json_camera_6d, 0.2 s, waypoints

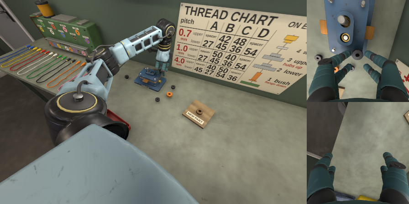R 407 176 171, -1 61 79, -4 -79 61, 112, tips 19 -66 131, 19 66 131, -19 66 131, -19 -66 131. L 53 -185 676, 0 61 79, 40 -73 56, 30, tips 19 23 131, 19 -23 131, -19 -22 131, -19 22 131. Base. Head 47 52. Camera 513, 0 -61 -79
{"right": {"position": [0.407, 0.176, 0.171], "rotation": [-0.999, 0.023, -0.033, -0.038, -0.790, 0.612], "gripper": 0.112, "thumb": [0.019, -0.066, 0.131], "index": [0.019, 0.066, 0.131], "middle": [-0.019, 0.066, 0.131], "ring": [-0.019, -0.066, 0.131]}, "left": {"position": [0.053, -0.185, 0.676], "rotation": [-0.919, -0.315, 0.239, 0.395, -0.728, 0.560], "gripper": 0.030, "thumb": [0.019, 0.023, 0.131], "index": [0.019, -0.023, 0.131], "middle": [-0.019, -0.022, 0.131], "ring": [-0.019, 0.022, 0.131]}, "base": [0.000, 0.000, 0.000], "head": [0.816, 0.916]}

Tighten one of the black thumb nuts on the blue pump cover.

{"right": {"position": [0.406, 0.176, 0.171], "rotation": [-0.999, 0.022, -0.034, -0.038, -0.790, 0.612], "gripper": 0.112, "thumb": [0.019, -0.066, 0.131], "index": [0.019, 0.066, 0.131], "middle": [-0.019, 0.066, 0.131], "ring": [-0.019, -0.066, 0.131]}, "left": {"position": [0.040, -0.192, 0.674], "rotation": [-0.925, -0.301, 0.229, 0.379, -0.733, 0.564], "gripper": 0.016, "thumb": [0.019, 0.018, 0.131], "index": [0.019, -0.016, 0.131], "middle": [-0.019, -0.017, 0.131], "ring": [-0.019, 0.017, 0.131]}, "base": [0.000, 0.000, 0.000], "head": [0.816, 0.916]}
